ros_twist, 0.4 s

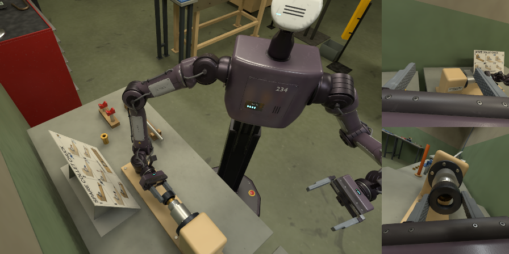R 390 -294 949, 62 79 0, 68 -54 50, 58. L 438 198 1238, 53 -84 -11, -83 -54 10, 110. Base. Camera 814 -148 1928, -64 -10 -77, -22 98 5

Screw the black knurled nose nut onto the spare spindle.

right_twist: {linear: {x: 0.026, y: 0.034, z: 0.000}, angular: {x: 0.00, y: 0.00, z: 0.00}}
right_gripper: {position: 0.048}
left_twist: {linear: {x: 0.000, y: 0.000, z: 0.000}, angular: {x: 0.00, y: 0.00, z: 0.00}}
left_gripper: {position: 0.110}
cmd_vel: {linear: {x: 0.000, y: 0.000}, angular: {z: 0.000}}
